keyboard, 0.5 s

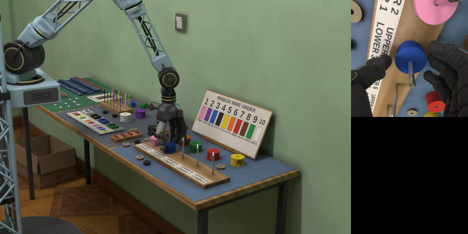R -17 760 2016, 2 100 2, 60 -3 80, 67, tips 0 -44 176, 30 38 178, 0 47 179, -30 39 178. Base. Camera 821, 0 31 95, 100 -1 0

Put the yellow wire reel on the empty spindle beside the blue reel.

> d73 r83 s23 e1 z5 index 0 2 0 middle 0 -3 0 ring 0 1 0
